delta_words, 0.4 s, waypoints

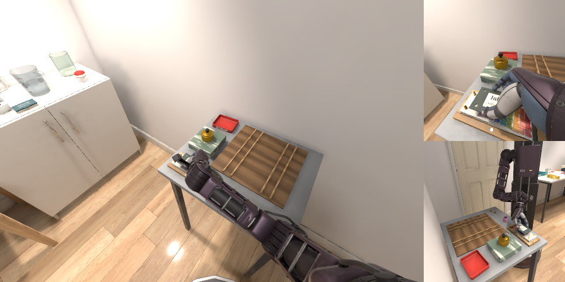R -86 547 419, -57 72 40, 57 0 82, 27, tips 13 10 104, 12 62 106, 5 37 56, -9 35 50, -18 34 45. Base. Head -10 47. Camera 1387, 0 73 69, 100 0 0

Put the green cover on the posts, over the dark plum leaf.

R left 5 down 1 away 3 tipaway 0 close 15t500507499i501493499m500500499r500500500l500500500 B500500500
